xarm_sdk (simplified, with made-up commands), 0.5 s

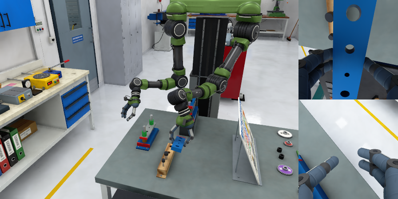R 426 -461 991, 47 -34 -82, -57 -82 1, 33, tips 0 -25 145, 12 24 147, -12 25 147. L 678 -54 1051, 33 -15 -93, 0 99 -16, 43, tips 0 30 144, 12 -29 146, -12 -29 146. Base. Camera 1641 110 1760, -86 -29 -43, -31 95 -1
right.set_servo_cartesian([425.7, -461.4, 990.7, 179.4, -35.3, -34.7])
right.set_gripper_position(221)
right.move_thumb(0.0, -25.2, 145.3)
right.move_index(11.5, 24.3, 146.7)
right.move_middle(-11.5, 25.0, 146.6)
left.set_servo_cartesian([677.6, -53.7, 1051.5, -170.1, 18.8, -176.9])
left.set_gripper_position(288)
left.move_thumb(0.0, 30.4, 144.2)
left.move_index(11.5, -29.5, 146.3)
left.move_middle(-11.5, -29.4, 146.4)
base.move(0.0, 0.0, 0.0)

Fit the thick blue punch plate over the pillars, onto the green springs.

right.set_servo_cartesian([422.4, -463.2, 991.5, 179.6, -35.4, -34.8])
right.move_thumb(0.0, -25.3, 145.3)
right.move_index(11.5, 24.5, 146.6)
right.move_middle(-11.5, 24.4, 146.6)
left.set_servo_cartesian([673.7, -55.4, 1057.5, -170.2, 19.0, -177.0])
left.set_gripper_position(187)
left.move_thumb(0.0, -13.7, 121.2)
left.move_index(11.5, 8.4, 129.8)
left.move_middle(-11.5, 8.5, 130.3)
base.move(8.9, 4.9, 0.0)
